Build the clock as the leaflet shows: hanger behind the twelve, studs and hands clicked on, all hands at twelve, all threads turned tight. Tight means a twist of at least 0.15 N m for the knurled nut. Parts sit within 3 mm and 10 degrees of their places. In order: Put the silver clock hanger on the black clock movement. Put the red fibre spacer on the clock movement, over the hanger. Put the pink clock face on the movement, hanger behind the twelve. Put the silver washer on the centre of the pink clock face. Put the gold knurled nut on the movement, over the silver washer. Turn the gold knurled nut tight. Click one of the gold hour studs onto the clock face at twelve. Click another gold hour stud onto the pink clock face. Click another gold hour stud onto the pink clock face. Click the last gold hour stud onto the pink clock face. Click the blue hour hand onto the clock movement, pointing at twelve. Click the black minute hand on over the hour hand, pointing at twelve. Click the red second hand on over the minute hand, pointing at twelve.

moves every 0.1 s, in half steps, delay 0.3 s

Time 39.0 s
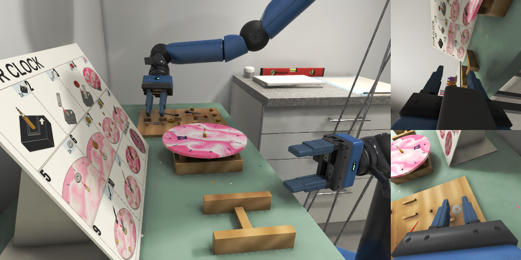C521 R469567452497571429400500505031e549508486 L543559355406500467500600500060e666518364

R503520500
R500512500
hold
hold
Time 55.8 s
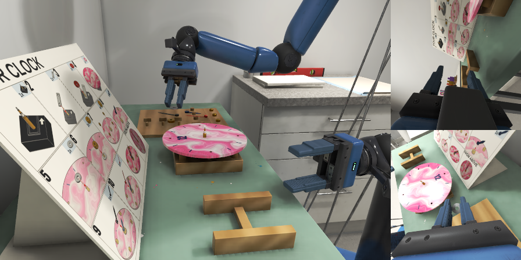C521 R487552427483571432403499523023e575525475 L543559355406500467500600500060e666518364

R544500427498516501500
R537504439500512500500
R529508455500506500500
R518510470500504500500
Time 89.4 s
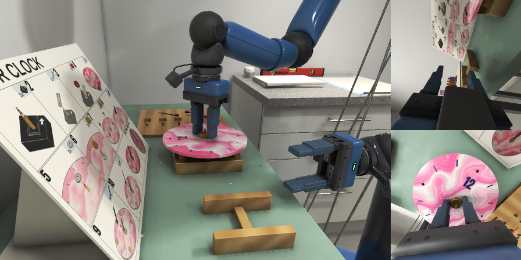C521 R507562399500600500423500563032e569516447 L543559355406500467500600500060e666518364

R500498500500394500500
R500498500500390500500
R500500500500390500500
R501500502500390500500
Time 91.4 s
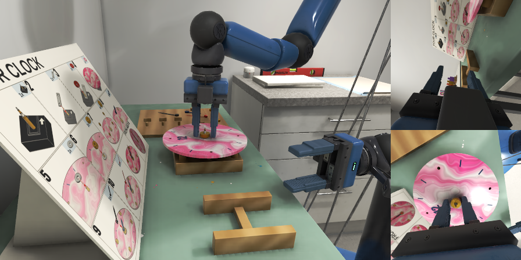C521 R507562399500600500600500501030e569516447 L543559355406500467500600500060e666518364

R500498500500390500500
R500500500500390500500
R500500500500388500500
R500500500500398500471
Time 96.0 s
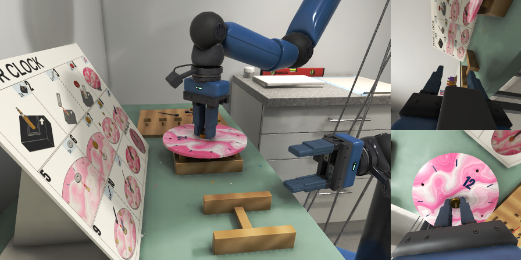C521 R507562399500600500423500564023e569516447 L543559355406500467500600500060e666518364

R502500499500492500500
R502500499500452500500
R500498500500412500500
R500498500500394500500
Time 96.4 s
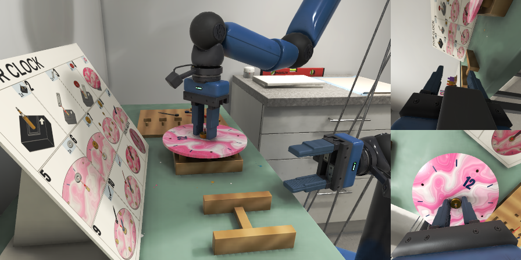C521 R507562399500600500423500564030e569516447 L543559355406500467500600500060e666518364

R500500500500390500500
R500500500500390500500
R500500500500390500500
R500500500500390500500
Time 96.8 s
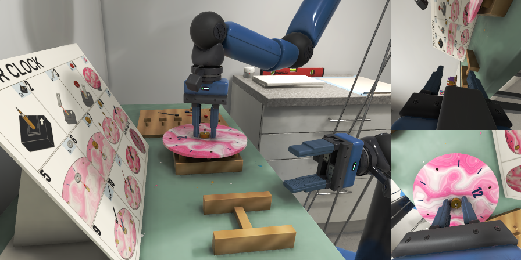C521 R507562399500600500400500503030e569516447 L543559355406500467500600500060e666518364

R501500502500390500500
R501498502500390500500
R500498500502390499500
R500500500502390499500
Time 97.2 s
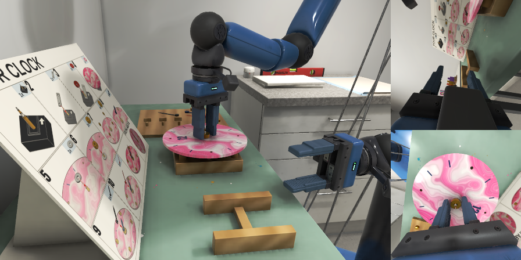C521 R507562399500600500432499427030e569516447 L543559355406500467500600500060e666518364

R500500500500390500500
R500500500500390500500
R500498500500390500500
R500498500500390500500
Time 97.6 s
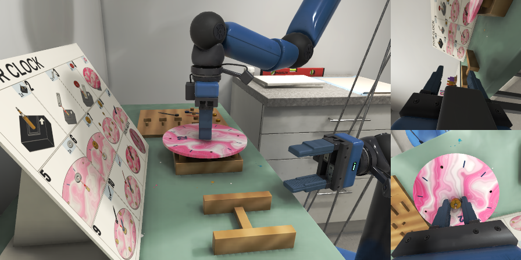C521 R507562399500600500509500400030e569516447 L543559355406500467500600500060e666518364

R500500500500388500500
R500500500500388500500
R500500500500390500500
R500500500500390500500
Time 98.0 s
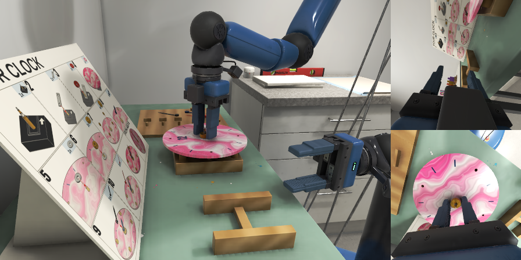C521 R507562399500600500581500441030e569516447 L543559355406500467500600500060e666518364

R500500500500390500500
R500498500500390500500
R500498500500390500500
R500498500501390502500
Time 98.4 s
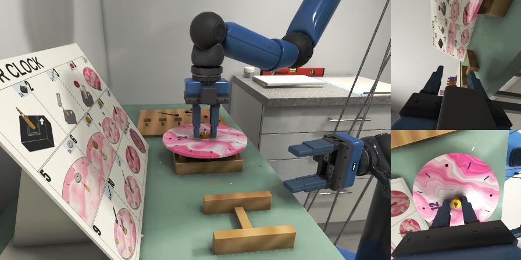C521 R507562399500600499598500522030e569516447 L543559355406500467500600500060e666518364

R500500500501390502500
R500500500500390500500
R501500502500398500471
R501500502500436500500
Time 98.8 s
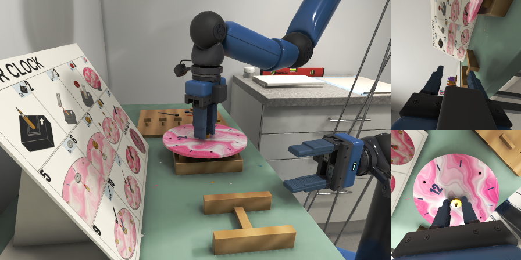C521 R507562399500600500549500587030e569516447 L543559355406500467500600500060e666518364

hold
R500498500500496500500
hold
hold
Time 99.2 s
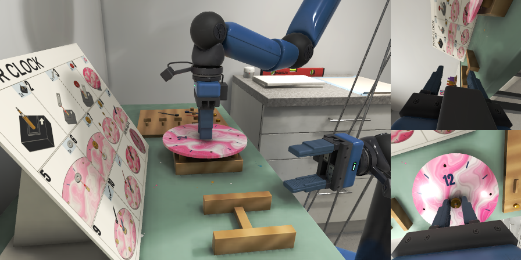C521 R507562399500600500493500600030e570516447 L543559355406500467500600500060e666518364

R500498500500510500500
R500500500500550500500
R500500500500592500500
R500500500500610500500
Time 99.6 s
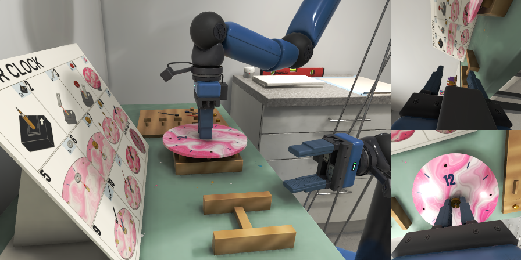C521 R507562399500600500492500600023e569516447 L543559355406500467500600500060e666518364

R500500500500614500500
R500500500500614500500
R500500500500614500500
R500500500500616500500
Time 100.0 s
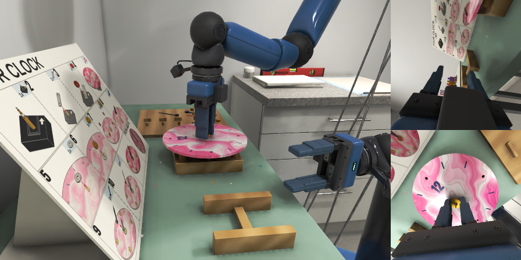C521 R507562399500600500556500583023e569516447 L543559355406500467500600500060e666518364

R500500500500616500500
R500500500500614500500
R500500500500614500500
R500500500500614500500
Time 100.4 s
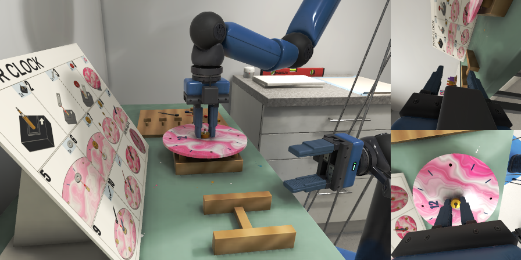C521 R507562399500600500600500509023e569516447 L543559355406500467500600500060e666518364

R500500500500614500500
R500500500500616500500
R500500500500616500500
R502500499500614500500
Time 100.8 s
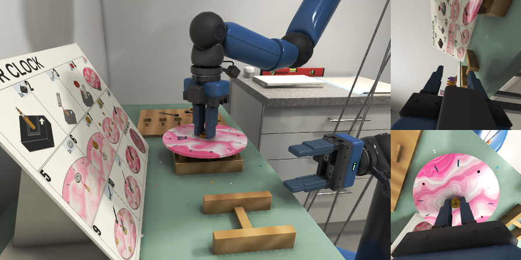C521 R507562399500600500571500430023e569516447 L543559355406500467500600500060e666518364

R502500499500606500500
R502500499500566500500
R500500500500524500500
hold
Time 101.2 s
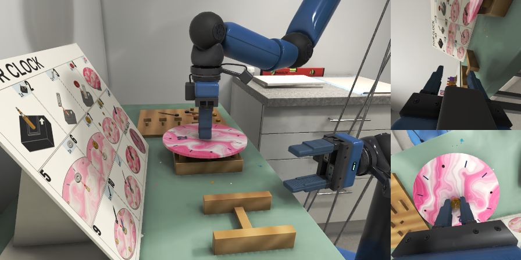C521 R507562399500600500492500400022e569516447 L543559355406500467500600500060e666518364

hold
R499500498500500500510
R499500498500500500508
hold
hold
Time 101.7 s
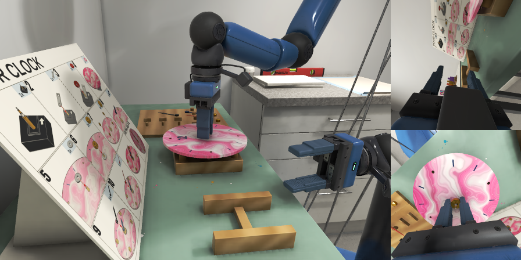C521 R507562399500600500473500404022e569516447 L543559355406500467500600500060e666518364

hold
hold
hold
hold
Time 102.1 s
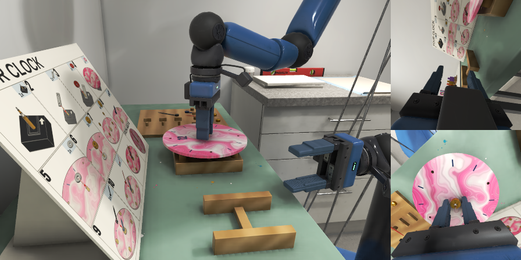C521 R507562399500600500473500404030e569516447 L543559355406500467500600500060e666518364

R501482502
R501466502501500502491
R503464508500496503500
R507472517501486504500
R511484532501464509500
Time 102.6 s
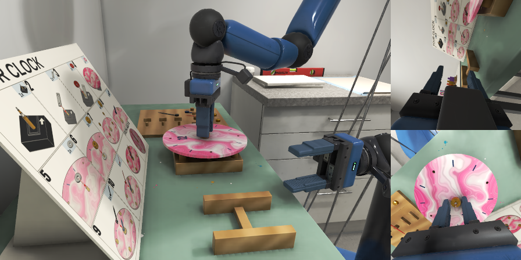C521 R507560399500600500473500404030e569516447 L543559355406500467500600500060e666518364

R511494543503444515500
R513498549507428520500
R513500549511420522500
R511502543515418524500
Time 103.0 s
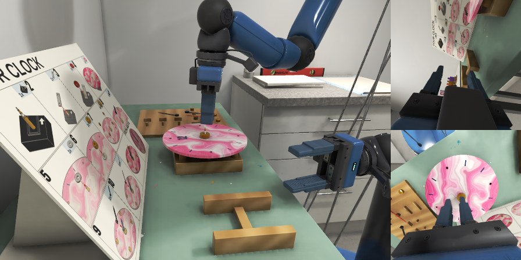C521 R508555404494600500493499400021e572518450 L543559355406500467500600500060e666518364

R509504540519418523500
R510504537524418523500
R508504536526418523500
R508506536531420522500
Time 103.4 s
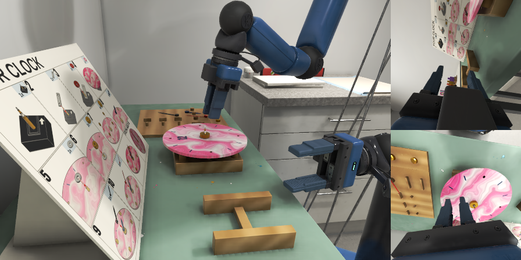C521 R511555415477597499550511414021e583526458 L543559355406500467500600500060e666518364

R508506536534420523500
R507504534536422523500
R506504533541424522500
R508506531545426522500
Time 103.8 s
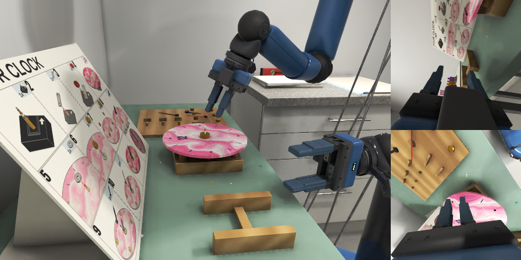C521 R513556423460592500585537463021e594530467 L543559355406500467500600500060e666518364

R509506533545428522500
R509508533548430522500
R510510535552432522500
R510510535554434520500
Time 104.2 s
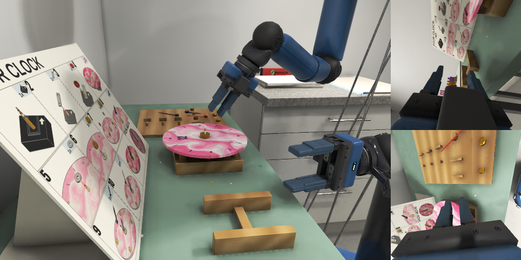C521 R514557430445583500580553528021e606533475 L543559355406500467500600500060e666518364

R508512536555436522500
R510516537557440521500
R511518536553446519500
R509520530546454516500
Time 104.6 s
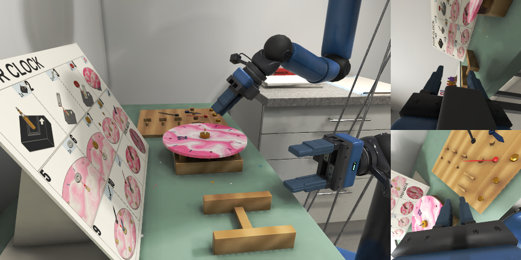C521 R516559438432573498542541581021e618532484 L543559355406500467500600500060e666518364

R508522521539464514500
R505522514526478509500
R503520508512488503500
R501512504
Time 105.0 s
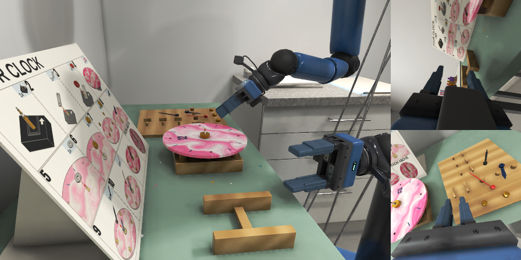C521 R518563444424565496506513599021e629530492 L543559355406500467500600500060e666518364

R501504502501500502500
R500500500
hold
hold
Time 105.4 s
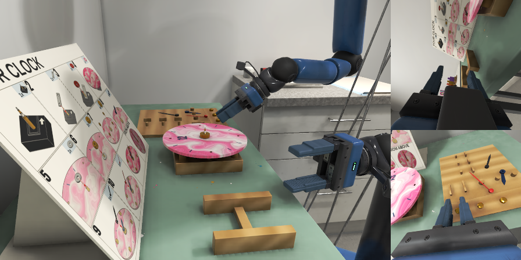C521 R519567447421562495494500600021e632529493 L543559355406500467500600500060e666518364

R500510500
R502520499
R502522499
R500518500
R500510500
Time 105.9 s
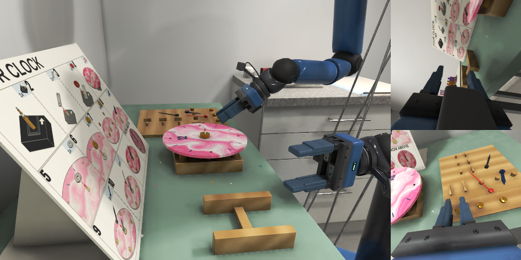C521 R519568447421561496495500600021e632529493 L543559355406500467500600500060e666518364

hold
hold
R500498500499500498480
hold
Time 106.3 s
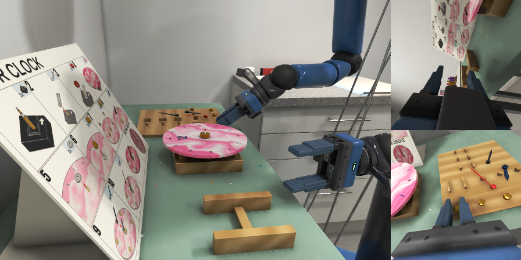C521 R519572447421561496495500600021e632529493 L543559355406500467500600500060e666518364

hold
hold
hold
hold
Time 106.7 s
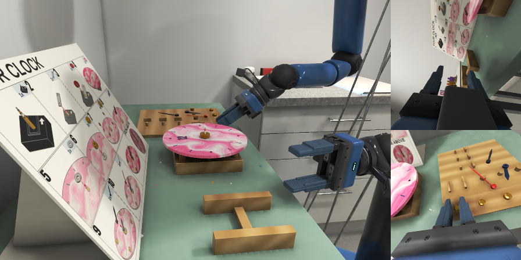C521 R519571446422562495495500600021e632529493 L543559355406500467500600500060e666518364

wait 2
R500484500
R497466495
R486452478500496500500
R472444458500494500500
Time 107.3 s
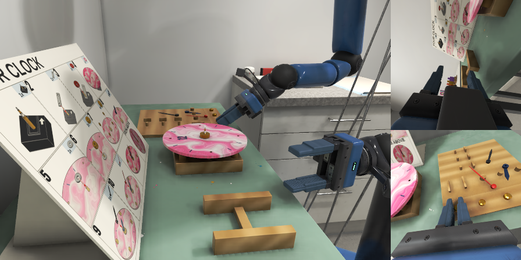C521 R519571446422562496495500600013e632529493 L543559355406500467500600500060e666518364

R459450439500492500500
R451460425500490500500
R446470418500488500500
R445480416500488500500
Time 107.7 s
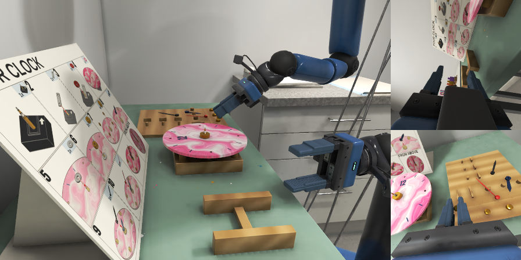C521 R515560440422562493491500600014e628531491 L543559355406500467500600500060e666518364

R445486416500488500500
R446490418500488500500
R450494420500488500500
R454500425498490501500
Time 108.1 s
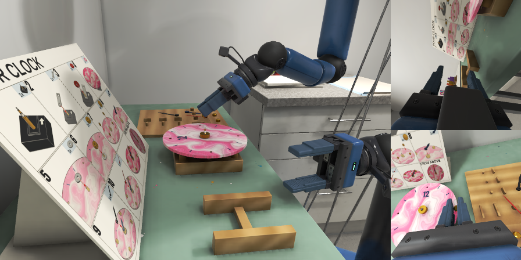C521 R503555422422562487483500599014e612533480 L543559355406500467500600500060e666518364

R461504439498494501500
R470508455500496500500
R481510470
R491510484500498500500
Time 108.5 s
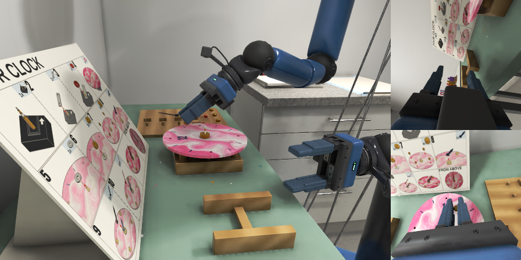C521 R492554404424561481475500597014e598531468 L543559355406500467500600500060e666518364

R497506495
R499502498
hold
hold
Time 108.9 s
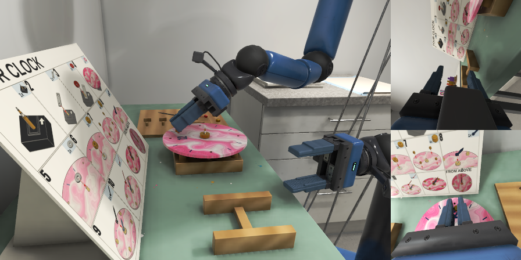C521 R489556398424562480474500596014e593530463 L543559355406500467500600500060e666518364

hold
R489500495
R480502490
R481506487
R485508489
R490510493
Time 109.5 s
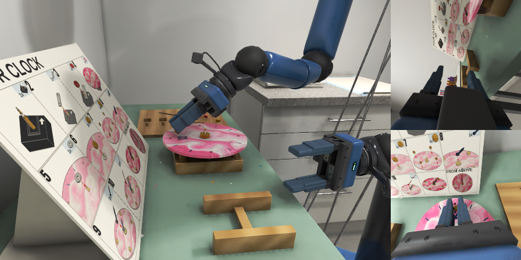C521 R488557398424561479474500596014e592529462 L543559355406500467500600500060e666518364

R497514500
R501508502
hold
hold
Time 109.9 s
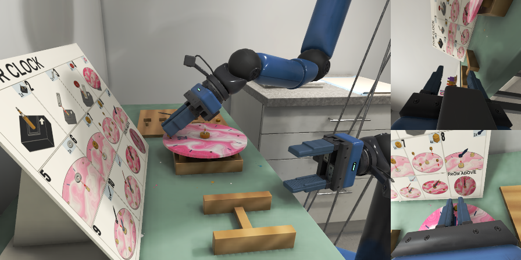C521 R484558396424562479474500596014e589528460 L543559355406500467500600500060e666518364

R500504500
R500508500
R500512500
R500514500
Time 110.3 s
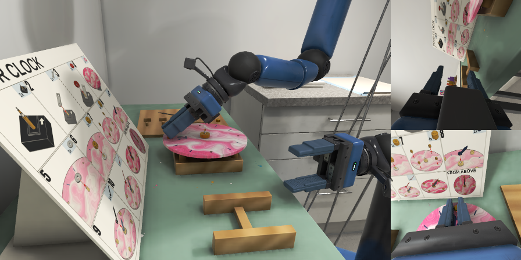C521 R484559396424561479474500596014e589528460 L543559355406500467500600500060e666518364

R500514500500500497500
hold
hold
R500518500
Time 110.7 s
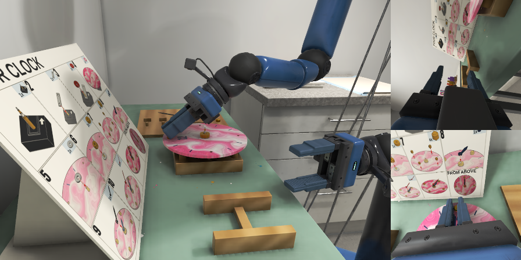C521 R484560396423561479474500596014e589528460 L543559355406500467500600500060e666518364

R500520500
R500520500
hold
hold
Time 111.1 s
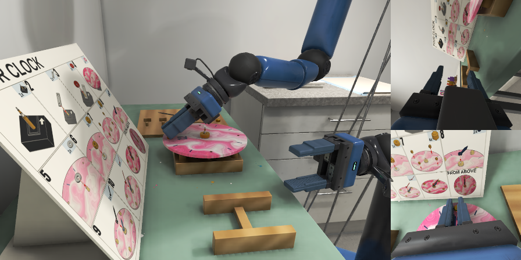C521 R484560396423561479474500597014e589528460 L543559355406500467500600500060e666518364

R500510500
R500504500502500496510
R500502500500500497507
hold
hold
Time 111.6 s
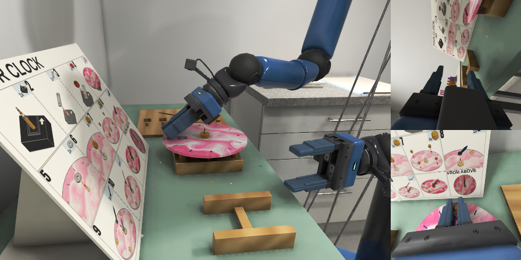C521 R484560396423561479474500597014e589528460 L543559355406500467500600500060e666518364

hold
hold
hold
hold
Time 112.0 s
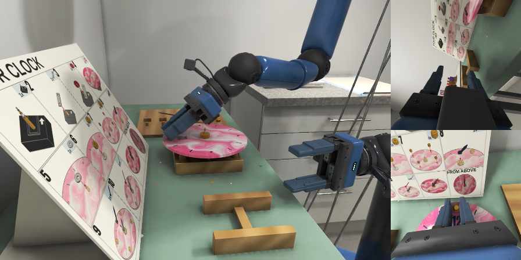C521 R484560396424561479474500597023e589528460 L543559355406500467500600500060e666518364

R502482499
R501466502
R505466507
R508472519
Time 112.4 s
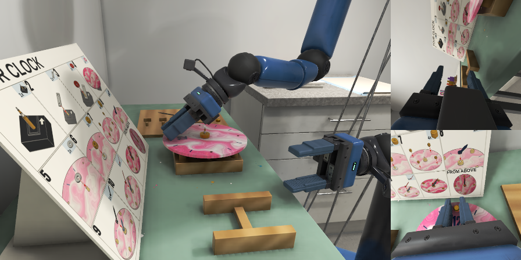C521 R484560396424562479474500597021e589528460 L543559355406500467500600500060e666518364

R519482540500502500500
R531492561500504500500
R542498579500506500500
R545502591500508500500
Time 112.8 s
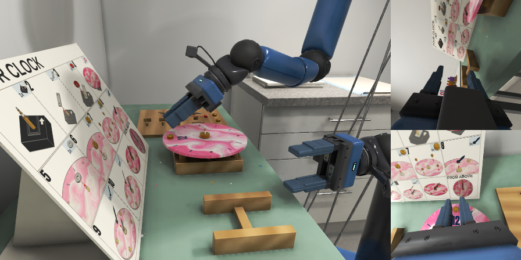C521 R485553399424562479474500597021e590528461 L543559355406500467500600500060e666518364

R548506594500510500500
R546510592500510500500
R546514592500510500500
R546516592500512500500
